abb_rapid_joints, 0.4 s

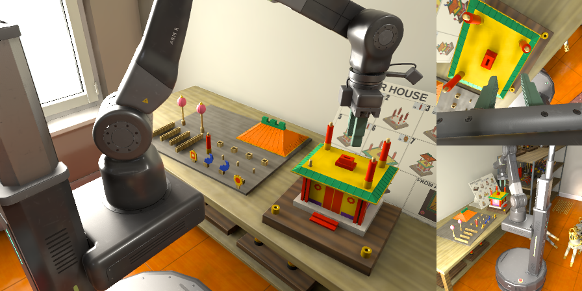R joints 37 34 83 0 63 16, 418 -353 271, 1 0 -100, -80 -60 0, 36. Torso joints 416. Base. Camera -261 -605 651, 61 61 -52, 70 -72 -2
MoveAbsJ [37.1,33.8,83.0,0.1,62.8,15.8], vmax, fine, tool0;
g_MoveTo 36.1;
Set_torso [416.3];
Set_base [0.0,0.0,0.0];

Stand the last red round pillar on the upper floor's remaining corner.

MoveAbsJ [26.2,28.7,95.4,-0.1,55.6,24.1], vmax, fine, tool0;
